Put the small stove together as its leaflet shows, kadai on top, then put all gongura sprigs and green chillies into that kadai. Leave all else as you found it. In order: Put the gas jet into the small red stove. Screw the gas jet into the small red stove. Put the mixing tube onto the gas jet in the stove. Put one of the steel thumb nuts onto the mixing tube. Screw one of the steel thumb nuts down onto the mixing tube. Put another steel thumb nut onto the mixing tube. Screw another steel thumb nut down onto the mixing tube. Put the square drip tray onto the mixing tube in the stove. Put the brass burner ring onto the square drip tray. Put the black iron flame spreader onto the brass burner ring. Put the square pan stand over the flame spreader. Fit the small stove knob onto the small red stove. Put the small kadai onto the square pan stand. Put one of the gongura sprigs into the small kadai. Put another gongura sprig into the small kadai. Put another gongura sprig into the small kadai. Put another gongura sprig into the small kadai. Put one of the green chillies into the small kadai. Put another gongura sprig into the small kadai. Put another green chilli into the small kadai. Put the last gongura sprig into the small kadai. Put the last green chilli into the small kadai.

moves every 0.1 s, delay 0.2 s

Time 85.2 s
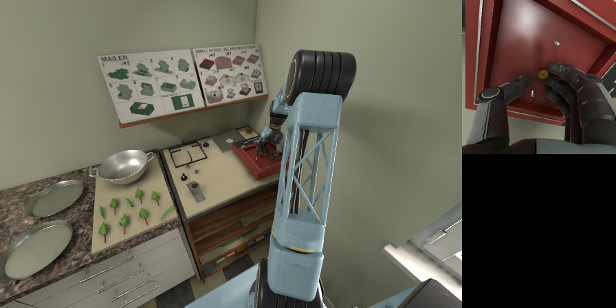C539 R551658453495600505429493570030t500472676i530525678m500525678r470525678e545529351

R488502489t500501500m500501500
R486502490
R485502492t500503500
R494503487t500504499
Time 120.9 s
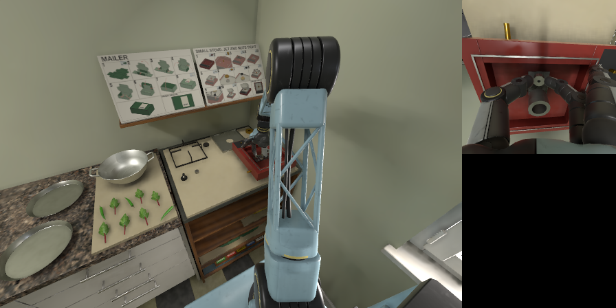C539 R536656443496599509457490590020t500477675i530602674m500521677r470599675e531522341

Rt500494500i500510494m500506500r500512493
Ri500511493r500515491
Rt500496501i500515489r500514491
Ri500509493m500502501r500510493
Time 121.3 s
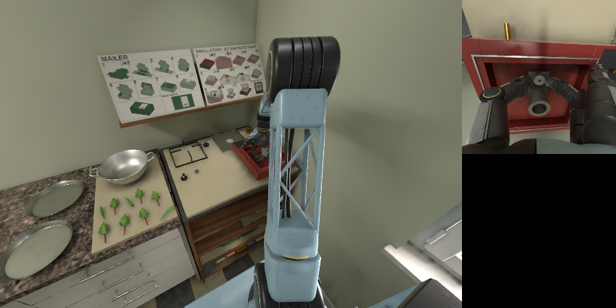C539 R536656443496599509457490590027t500474675i530604673m500524677r470604672e531522341

Ri500507494r500506495
Ri500508493r500505495
Ri500507494r500506494
hold
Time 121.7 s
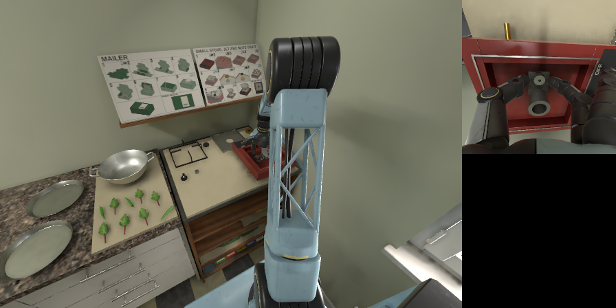C539 R536656443496599509457490590034t500470676i530617663m500528678r470618663e531522341

R499500498
R494502490499501499500i500501499
R491504483497501499500i500501499r500501500
R497503490
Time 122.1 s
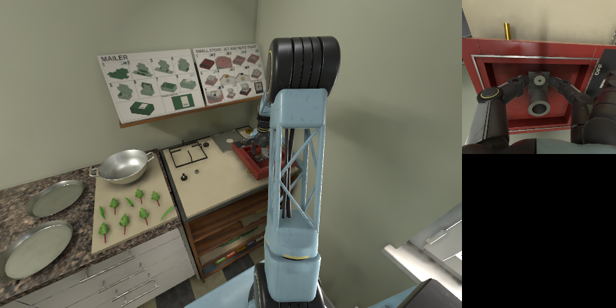C539 R536656442496599509457490590035t500470676i530624658m500528678r470623657e531521341

R508502501
R514501507
R515500506
R517500504m500496499
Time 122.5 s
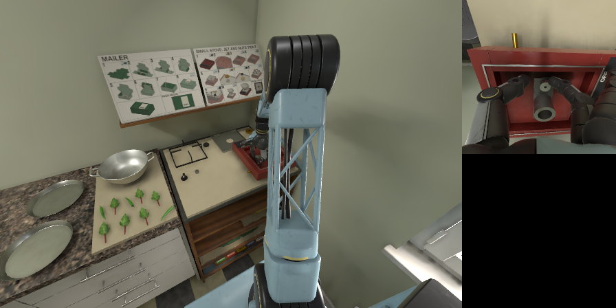C539 R534657438497600507457492590035t500470676i530624657m500529678r470625656e530521340

R515499506m500494498
R504498517m500493498
R491497526m500494498
R484498519m500499500
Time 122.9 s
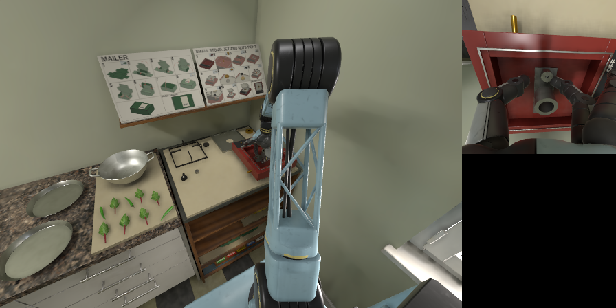C539 R540658441496600507457492590039t500470676i530625657m500533679r470625657e532522342

R486499503m500501501
R486499493m500502501
R482500493500500500500t500503499
R482500495
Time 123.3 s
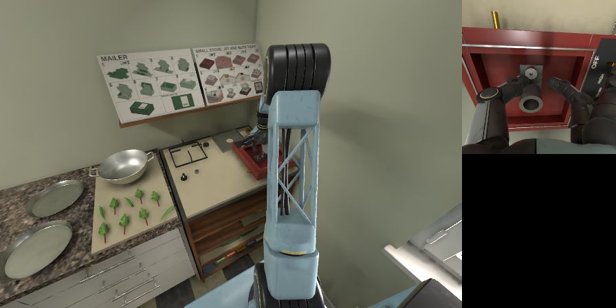C539 R536657448497600507457493590036t500467677i530625657m500527678r470625657e530525346

R485500495t500507498
R497501484t500507498
R509502474t500507498
R516502481t500502500
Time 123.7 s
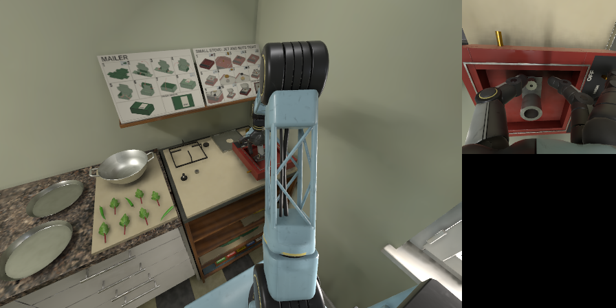C539 R530657445497600506457493590038t500467676i530625657m500528678r470625657e528524344

R514501497t500499501
R513501507t500498501
R516501507
R517500504m500497499
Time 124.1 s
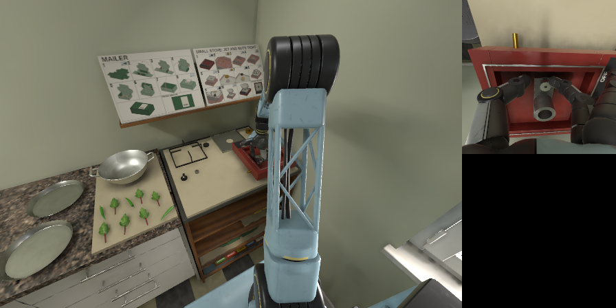C539 R534657439497600507457492590035t500471675i530625657m500530678r470625657e530521340

R514500505t500499500m500494499
R503498516m500493498
R491497527m500494499
R484498520m500499500
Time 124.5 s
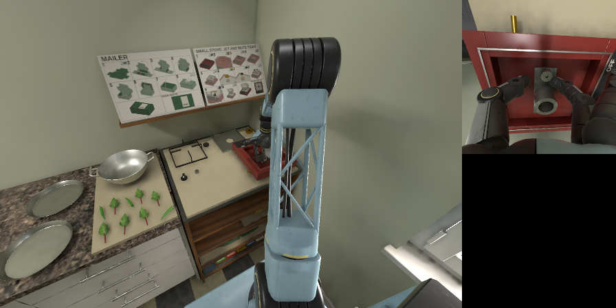C539 R540657441497600507457493590037t500470676i530625657m500531679r470625657e532522342

R486499503m500501500
R486499493
R483500493
R482501495t500504499
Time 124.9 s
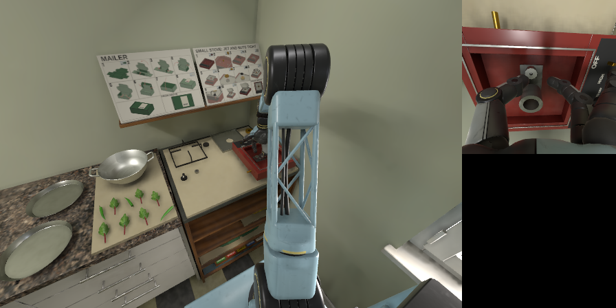C539 R536656448497600506457493590035t500468676i530625657m500527678r470625657e530525346

R484501495t500507499
R496501484t500508499
R509502473t500507499
R516502480t500502500
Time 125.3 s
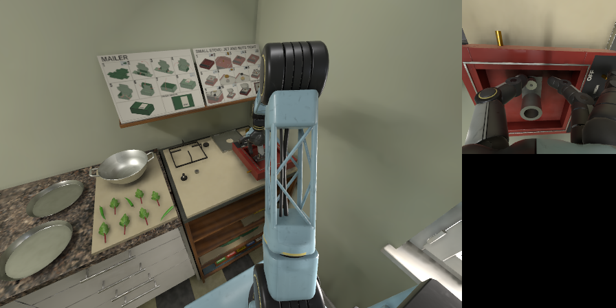C539 R530657445497600506457493590038t500466676i530625657m500527678r470625657e528524345

R514501497t500499500
R513501507t500498500
R516500507m500499500
R518500505
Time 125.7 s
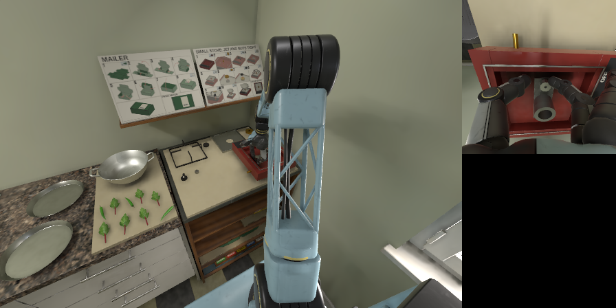C539 R534657439497600507457492590034t500472676i530625657m500529678r470625657e530521340

R515501506m500494500
R503499516m500493499
R490497526
R484498519m500500499
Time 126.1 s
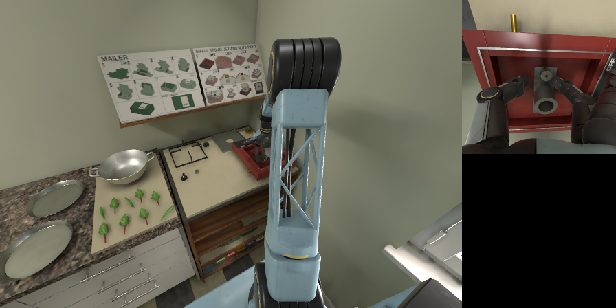C539 R540657441497600507457493590039t500470676i530625657m500532679r470625657e532522342

R486499503m500501500
R486499493
R483500493
R482500495t500504499
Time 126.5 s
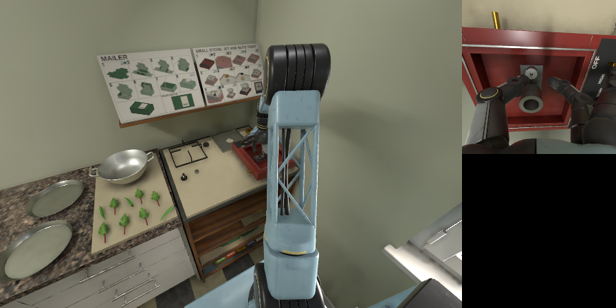C539 R536657448497600506457493590035t500468676i530625657m500527678r470625657e530525346

R484500497t500506499m500501500
R489500499t500507499
Rt500507499
hold
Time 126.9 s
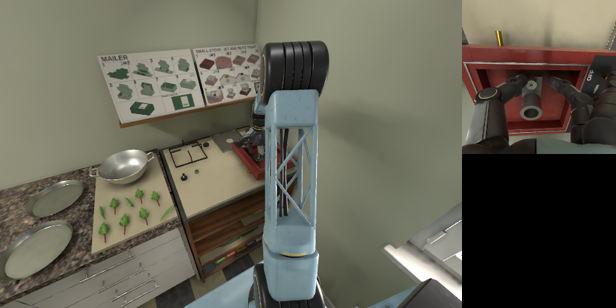C539 R531657445497600506457493590038t500466677i530625657m500527678r470625657e528524345

Rt500504499
R502500498
R508501485
R515502474500499500500t500502499
